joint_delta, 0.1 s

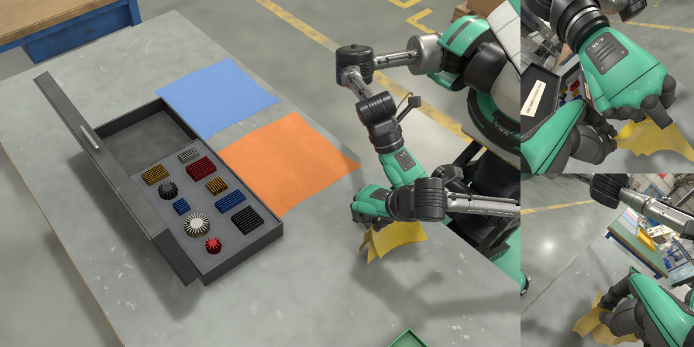R joints 108 28 -67 84 109 -81 -31, 543 6 149, -1 2 -100, 0 100 2, 0, tips 14 38 124, 24 50 125, 6 53 126, -10 43 56, -22 42 51. L joints 119 15 -84 48 122 -82 -53, 642 7 148, 0 1 -100, -1 100 1, 0, tips 15 -34 124, 24 -49 125, 5 -48 125, -10 -43 56, -22 -42 51. Torso joints 119. Base. Camera 1171 340 1003, -38 -52 -76, -79 61 -2

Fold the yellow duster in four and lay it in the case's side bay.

R520455503445506476482500t505534483i495484492m499482489r500500500l500500500 L512509507484497483506500t504464483i494517492m499513492r500500500l501501500
